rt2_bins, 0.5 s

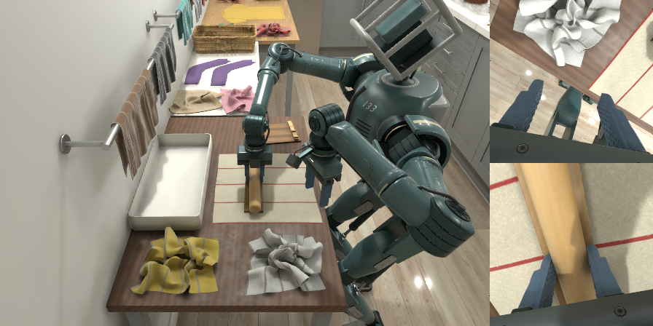R 441 17 26, 1 0 -100, -100 0 -1, 35. L 291 286 202, 0 0 -100, 34 -94 0, 63. Base. Camera 457 972 819, 1 -80 -61, -100 0 -2

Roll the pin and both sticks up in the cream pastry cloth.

0 128 128 131 128 128 128 139 130 127 127 128 128 132 110 128 128 128
